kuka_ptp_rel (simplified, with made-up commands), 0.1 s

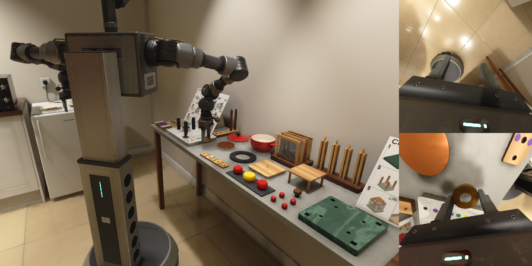R joints 74 54 -119 112 -53 -23 -114, 367 -373 59, 0 0 -100, -97 24 0, 57. L joints 98 85 -118 110 -71 -6 7, 341 559 193, 0 0 -100, 96 -28 0, 68. Torso joints 876. Base. Camera -1002 -681 587, 91 23 -33, 25 -97 0

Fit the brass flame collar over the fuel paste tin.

R: PTP_REL {A1 2.97, A2 -1.94, A3 0.81, A4 0.94, A5 -2.88, A6 2.15, A7 3.56}
R: GRIP(47.0)
